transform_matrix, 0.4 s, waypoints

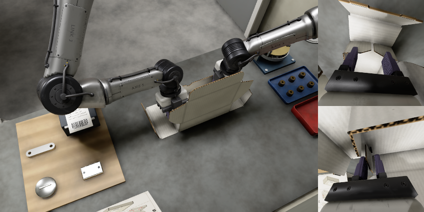R 329 -117 51, 40 0 -92, 0 100 0, 22. L 303 96 71, 0 0 -100, 100 0 0, 64. Base. Camera 715 -378 866, -46 24 -85, 43 90 2
right matrix: -0.918 0.002 0.397 0.329 0.004 1.000 0.003 -0.117 -0.397 0.005 -0.918 0.051; gripper: 0.022
left matrix: 0.001 1.000 0.004 0.303 1.000 -0.001 -0.004 0.096 -0.004 0.004 -1.000 0.071; gripper: 0.064
base: 0.000 0.000 0.000

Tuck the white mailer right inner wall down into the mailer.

right matrix: -0.971 0.002 0.239 0.300 0.003 1.000 0.004 -0.166 -0.239 0.005 -0.971 0.102; gripper: 0.050
left matrix: 0.001 1.000 -0.001 0.302 1.000 -0.001 -0.001 0.096 -0.001 -0.001 -1.000 0.060; gripper: 0.066
